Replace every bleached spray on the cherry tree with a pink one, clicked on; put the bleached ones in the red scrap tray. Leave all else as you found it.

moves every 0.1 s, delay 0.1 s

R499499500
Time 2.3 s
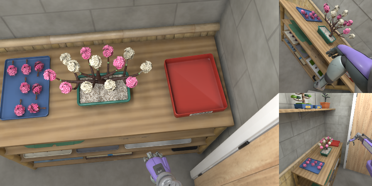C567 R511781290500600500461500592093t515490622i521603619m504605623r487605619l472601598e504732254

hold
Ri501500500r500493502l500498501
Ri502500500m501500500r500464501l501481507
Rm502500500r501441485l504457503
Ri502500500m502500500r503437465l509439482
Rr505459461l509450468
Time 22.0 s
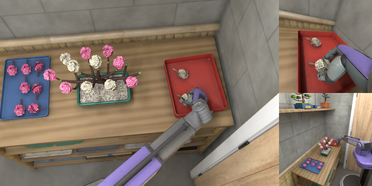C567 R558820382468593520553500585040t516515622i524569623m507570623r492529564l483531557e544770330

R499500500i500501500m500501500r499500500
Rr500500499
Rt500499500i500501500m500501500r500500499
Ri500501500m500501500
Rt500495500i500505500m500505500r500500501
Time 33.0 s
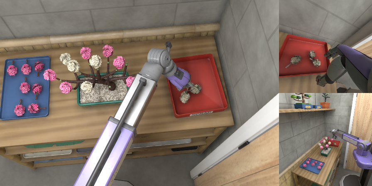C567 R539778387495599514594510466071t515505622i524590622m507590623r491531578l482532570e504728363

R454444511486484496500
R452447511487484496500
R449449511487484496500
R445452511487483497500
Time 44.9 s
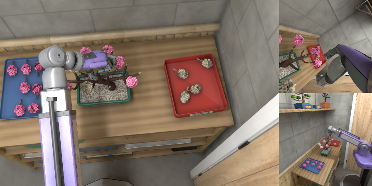C567 R463738374529594485579485559070t515505622i524590623m507590623r491531578l482532570e435702340

R446525486499500491500
R459527491500500492500
R478524496501500495500
R492518499500500498500
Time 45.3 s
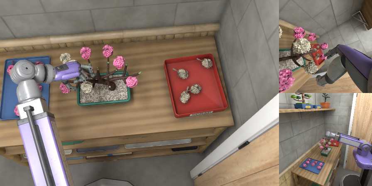C567 R444748369541590485577475559070t515505622i524590623m507590623r491531578l482532570e414713335

R500509501
hold
R501500500
hold
hold
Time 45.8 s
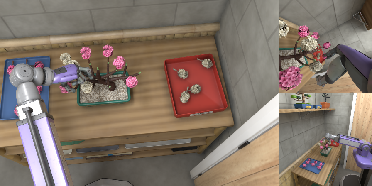C567 R443752369542590485576474559070t515505622i524590623m507590623r491531578l482532570e412718335

R504509501t500503500i500498500m500496500
R507518502501500500500t500505500i500496500m500495500
R508523503i500496500m500495500
R508520502i500495500m500495500
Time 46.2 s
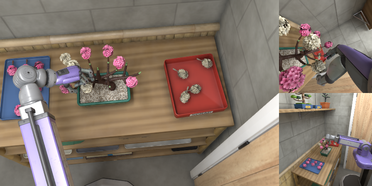C567 R445757370542590485576474559062t515509622i524586623m507586623r491531578l482532570e413722335

R506515502t500502500i500494500m500495500
R504510501i500494500m500495500
Rt500502500i500494500m500495500
Rt500503500i500495500m500495500
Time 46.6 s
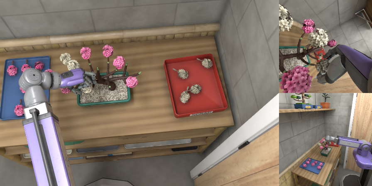C567 R447762371542590486577474559055t515511622i524580623m507581623r491531578l482532570e414726335

Rt500504500i500495500m500495500
Rt500504500i500495500m500495500
Rt500504500i500495500m500495500
Rt500504500i500495500m500495500
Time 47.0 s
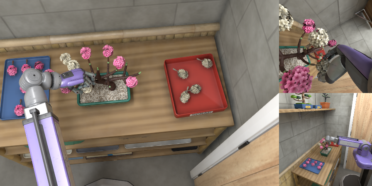C567 R447762371542590486576474559044t515515622i524573623m507575623r491531578l482532570e414726335

Rt500499500i500495500m499500500
Rt500508499i499497500m500496499
Rt501524494i498489498m499488496r500499497l501500498
Rt503539487i498482496m499480493r500499496l501499496
Rt504541484i498479495m499478492l502499496
Rt505542483i498477494m499476491r500499496l502499496
Rr500499496l502500496
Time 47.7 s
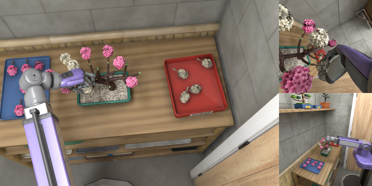C567 R447762371542590486576474559040t515518622i524571623m506574623r492530575l483531566e414726335

Rr500499496l501499496
R501497498r500499496l501499496
R500493497500500500500r500499496l500500497
R500488495
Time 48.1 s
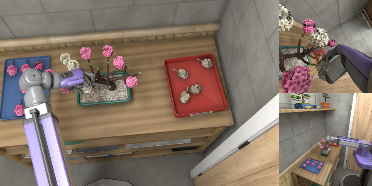C567 R447762371542590486576474559039t515518622i524571623m506573623r492529570l484530560e415726335

R499484494r500499496l500501498
R500486495
R500489496r500500496l500500498
hold
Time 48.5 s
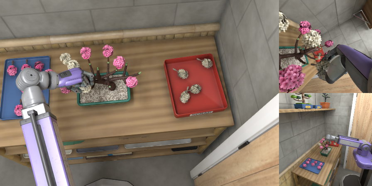C567 R446756369542590486576473559039t515518622i524571623m506573623r492528567l484531558e414722333

R501497499
Rr500500497
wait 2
R503491507501500500500t503535487i497481495m500481493r500501498l500501500
R506480515502500501500t503530490i497483496m500483495
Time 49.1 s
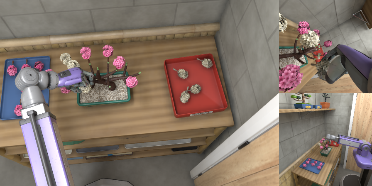C567 R447755369542590486576473559040t515518622i524571623m506573623r492528565l483531556e414720333

R511467524505501502500t502526492i498485497m500485496r500501498
R518459530507502503500t502524493i499487497m500487496
R529456533510504504500t501522495i499488498m500488497
R540458534513505505500t501521495i499489498
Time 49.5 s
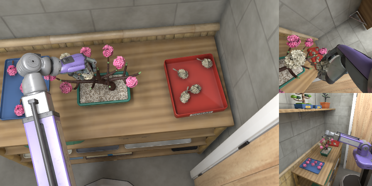C567 R451742379539592491578472556040t515517622i524571623m507573623r492529564l483531556e418711340

R551466533515505506500t501520496m499489497
R558477532516505506500t501520496i499490498m499490497
R562491530515506505500t501519496i499491498
R564502529514506504500
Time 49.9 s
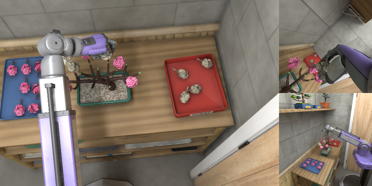C567 R475730394530595509585469542041t515516622i524571623m506573623r492529564l483531556e439699351

R564511527512505503500t501519496
R564517526511504503500t501518496
R563523524509504502500m500491498
R562527522508504502500
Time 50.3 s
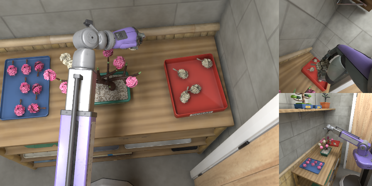C567 R496735404527594519589468533041t515516622i524571623m506573623r492529564l483531556e455703357

R562532519507503501500
R561534517507503501500
R559537514506503501500
R558540513506502501500
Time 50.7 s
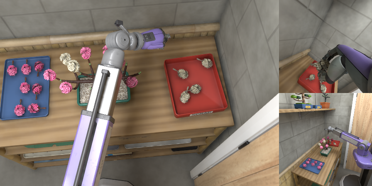C567 R524749413525593527591468525041t515516622i524571623m506573623r492529564l483531556e480716365

R556543510505502500500
R555545508505502500500
R553547506504501500500
R551549504504501500500
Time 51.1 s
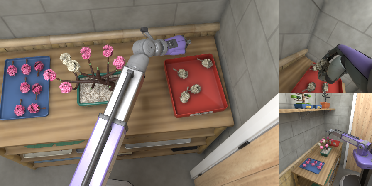C567 R546766417525591532592467521041t515516622i524571623m506573623r492529564l483531556e499732369

R549553502504500500500
R546555499504500500500
R543557497503500500500
R540559496503500501500
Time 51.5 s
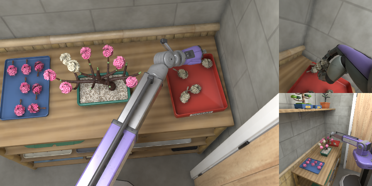C567 R565787418525590537592466519041t515516622i524571623m506573623r492529564l483531556e516750369

R535562495502499501500
R529561494502499501500
R519554492
R510543491
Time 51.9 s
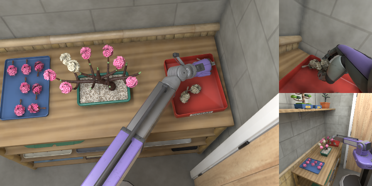C567 R577811416524589539592467519041t515516622i524571623m506573623r492529564l483531556e528771367

R503530491
R500520492
R499510495
hold
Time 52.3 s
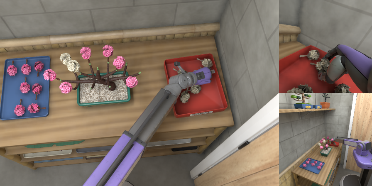C567 R578820413524589539592467519041t516516622i524571623m506573624r492529564l483531556e528779365

hold
R499499500500499500500
hold
R499500500
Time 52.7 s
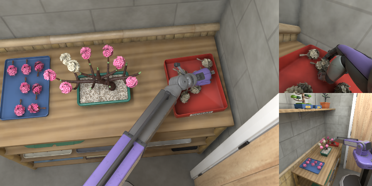C567 R578820413524589540592467520041t516517622i524571623m506573624r492529564l483531556e529779364

hold
Rt499509499i499495500m500495499
R499501500t500499500i500499500m501500500r500500501
Ri500501500m500501500r500500501
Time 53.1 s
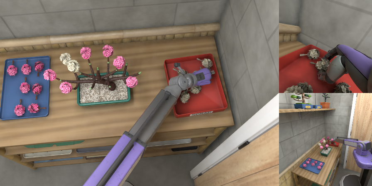C567 R578820413524589540592467520042t516516622i524572623m507574624r492529564l483531556e528780364

R500499500t500499500r500500499
Ri500501500m499501500r500500499
Rt500499500i500501500m500501500r499500500
Rt500495500i500506500m500505500r500500501l500500501
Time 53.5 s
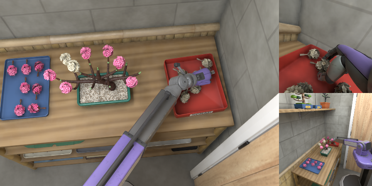C567 R578820414524589540592467520045t516515622i524574623m506575624r492529564l483531556e529780365

Rt499492500i500510500m500510499r499501505l500500506
R499494499t499491500i500512500m500512499r500501506l500500509
R498485498t499492500i500511500m500511499l500500510
R495472497500500499500t499496500r500500506l500500504
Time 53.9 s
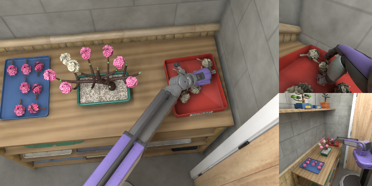C567 R578819413524589540592467520064t516506622i524584623m506586623r492530570l483531562e529779365

R489460498499499498500t500499500m500503500r500500505l500500502
R480449501497498496500t500501500i500501500l500501502
R470441506494496494500r499502504l500501506
R461438510492495493500t500501500
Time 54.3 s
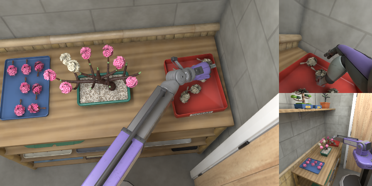C567 R573802413526589538591464522071t515504622i524590623m507590623r492530576l482531566e524767364

R455440511491494492500l500501502
R452443510491493491500l500501501
R449445509491492490500
R446449507490492490500
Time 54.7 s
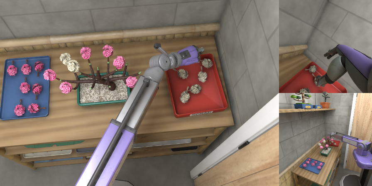C567 R553776418535589528582456537070t515505622i524590623m507590623r491532579l482532570e504743367

R443451506490492490500l500500501
R441454504489492489500
R439456501489492489500
R438459498489492489500
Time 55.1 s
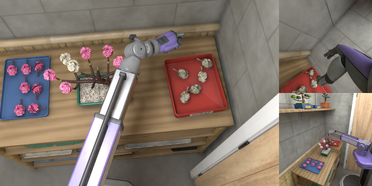C567 R529757419546587519570452552070t515505622i524590623m507590623r491532579l482532570e482729368

R436461496488491489500
R434465494487491488500
R432469492487491487500
R431472489486490487500
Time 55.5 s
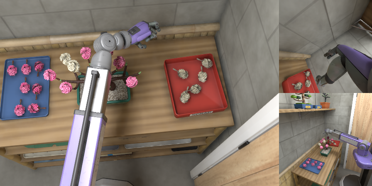C567 R507744417556582512557452566070t515505622i524590623m506590623r491532579l482532570e465720366

R431476487486490487500
R430479484485490486500
R429484482484490485500
R429488480484489483500
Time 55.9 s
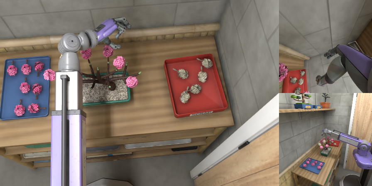C567 R476734410572570504535458584070t515505622i524590623m506590623r491532579l482532570e435713358

R428492478483489482500
R428498476482489481500
R429504475482489481500
R431512473482488480500
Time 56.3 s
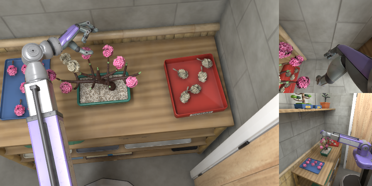C567 R448731401587549503512474596070t515505622i524590623m506590623r491532579l482532570e411716349

R432519471482488478500
R443526472483490479500
R457532476486492482500
R477531484490494487500
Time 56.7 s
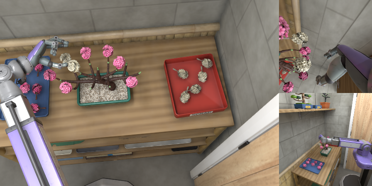C567 R425740391597524508493495600070t515505622i524590623m507590623r491532579l482532570e392728337

R495525492
R506514498
R506506500
hold
